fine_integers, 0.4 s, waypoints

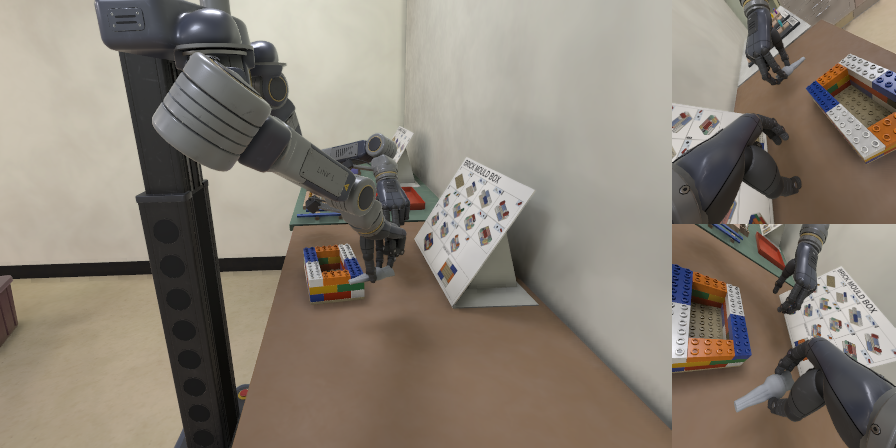R 363 -161 107, 8 6 -100, 51 86 9, 40, tips 15 14 124, 24 61 125, 6 77 125, -10 43 56, -22 42 50. L 401 60 106, 0 0 -100, -17 99 0, 59, tips 15 -10 124, 24 -83 125, 7 -84 125, -10 -40 66, -22 -39 59. Base. Camera 293 -917 465, -2 95 -32, 100 1 -3
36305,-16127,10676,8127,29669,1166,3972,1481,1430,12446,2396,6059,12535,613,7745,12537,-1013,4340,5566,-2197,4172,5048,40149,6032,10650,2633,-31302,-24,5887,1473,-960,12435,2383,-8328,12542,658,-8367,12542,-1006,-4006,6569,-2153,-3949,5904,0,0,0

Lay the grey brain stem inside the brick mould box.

31729,-9700,10681,1174,30821,1618,2440,1589,3084,12235,2263,5431,12374,621,6841,12332,-1019,4301,5569,-2131,4107,5096,40144,6030,10672,2628,-31305,-20,5891,1438,-1003,12428,2379,-8300,12537,663,-8387,12545,-1010,-3997,6569,-2128,-3950,5874,-2,2,0
